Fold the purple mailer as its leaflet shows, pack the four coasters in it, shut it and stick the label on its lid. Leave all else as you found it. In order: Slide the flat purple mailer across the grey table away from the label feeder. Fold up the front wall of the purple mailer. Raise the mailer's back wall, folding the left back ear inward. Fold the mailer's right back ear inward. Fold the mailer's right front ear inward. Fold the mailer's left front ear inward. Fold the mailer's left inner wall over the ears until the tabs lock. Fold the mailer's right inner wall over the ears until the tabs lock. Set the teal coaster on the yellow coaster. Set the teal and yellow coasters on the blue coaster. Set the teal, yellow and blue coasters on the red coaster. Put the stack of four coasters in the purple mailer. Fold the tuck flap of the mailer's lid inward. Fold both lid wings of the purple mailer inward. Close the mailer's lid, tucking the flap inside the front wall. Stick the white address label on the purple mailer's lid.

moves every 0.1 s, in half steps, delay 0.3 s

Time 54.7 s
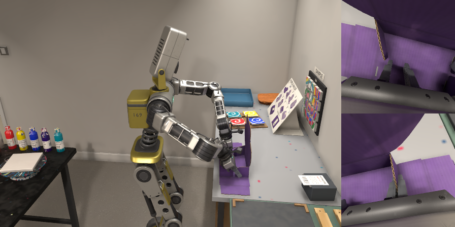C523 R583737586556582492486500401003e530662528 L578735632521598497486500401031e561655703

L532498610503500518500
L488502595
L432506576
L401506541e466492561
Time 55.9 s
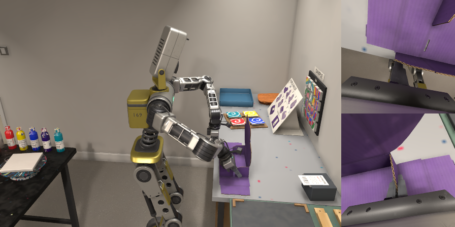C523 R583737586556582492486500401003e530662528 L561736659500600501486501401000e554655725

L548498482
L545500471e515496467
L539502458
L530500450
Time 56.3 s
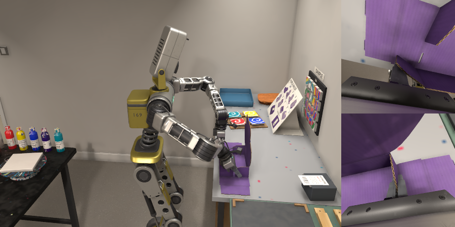C523 R583737586556582492486500401003e529662528 L571735657500600500486500401000e556655722

L518500446
L506502448
L496502449
L485502451
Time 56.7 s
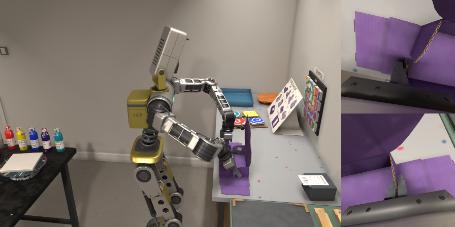C523 R583737586556582492486500401003e529662528 L578735648500600500486500401000e560656711

L474502454
L466502463e504498474
L464504474e503496479
L473504484
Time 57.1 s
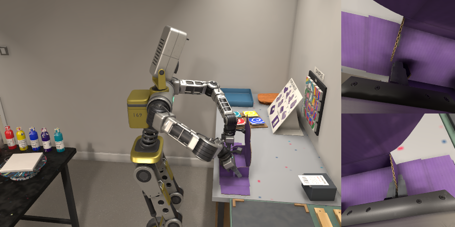C523 R583737586556582492486500401003e529662528 L576735637500600500486500401000e561658702

L482502491
L490500497
L503500502
L531500518
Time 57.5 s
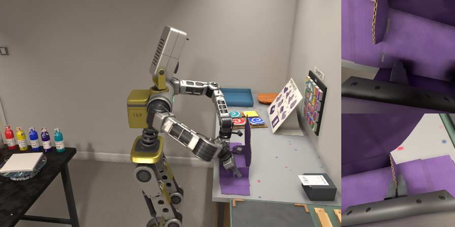C523 R583737586556582492486500401003e529662528 L569736632500600500486500401000e562657699

L556500535
L551500551
L531498565
L507494579
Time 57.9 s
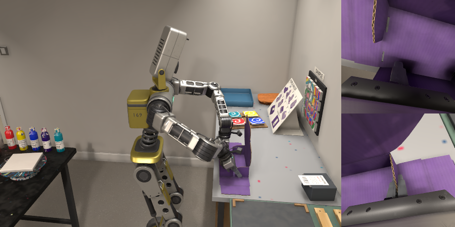C523 R583737586556582492486500401003e529662528 L572736634500600500486500401000e561657702

L492490584500500500540e479480578
L507486581495500501500e474476580
L533484578492500502500
L545490578492500502500
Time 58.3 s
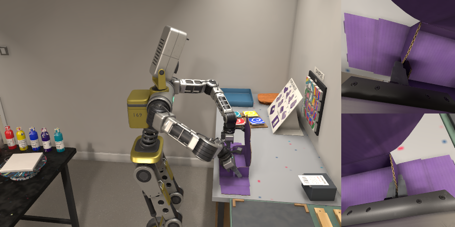C523 R583737586556582492486500401003e529662528 L577734650500600500486500401000e558654717

L543500572492500502500
L534510560492500502500
L525514545495500501500
L515510525497500501500
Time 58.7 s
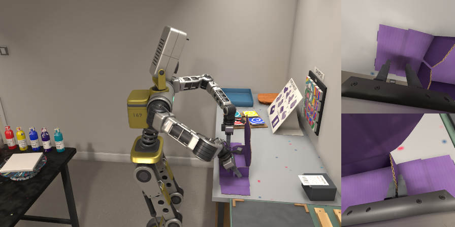C523 R583737586556582492486500401003e529662528 L584732667499600494486494401040e551652731

L507506509
L503504502
hold
hold
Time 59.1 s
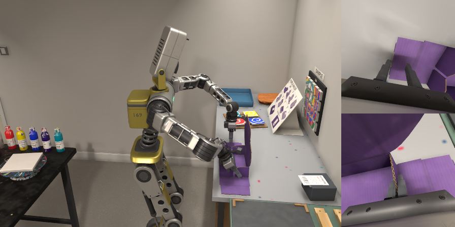C523 R583737586556582492486500401003e529662528 L588734676498599490486490402040e548654735

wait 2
L500516500
L497528501
L498528499
L502518497
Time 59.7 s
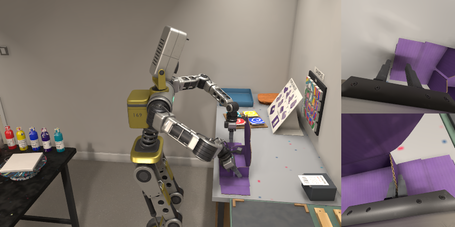C523 R583737586556582492486500401003e529662528 L588734676499599490486490401040e548654735

L501510491
R496522500 L499508486
L499508478497502501500
L498506476
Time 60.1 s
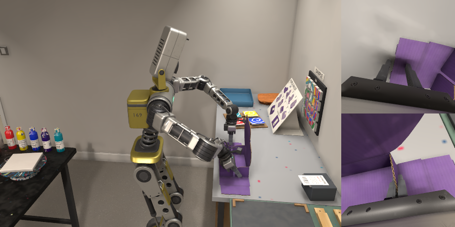C523 R583737586556582492486500401003e530662528 L588738676499600490486490401040e549656734

L498498480
L498490487e503488499
L499478486493500500500e501484503
L499472483493500500500e495492509
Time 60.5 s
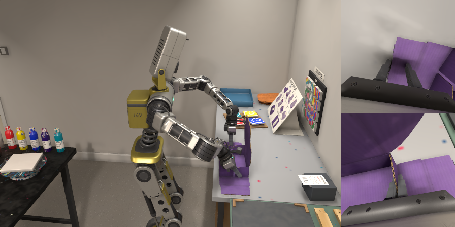C523 R583737586557582492486500401003e529662528 L587738673499600491486491401041e550656732

L498468480492500502500e496492507
L496466475492500502500e497490505
L497466470490502501500e502486501
Re501508503 L496470467487502502500e502490504
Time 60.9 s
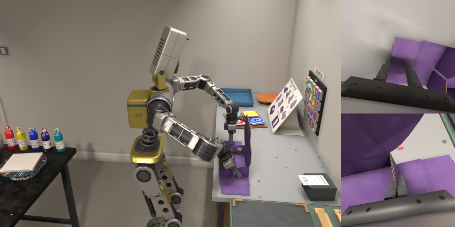C523 R583737586557582492486500401003e529662528 L587734673499599490486490402041e549653734

L495472462486500503500
L495476457486500503500
L494482455487502502500
L495486462486502501495
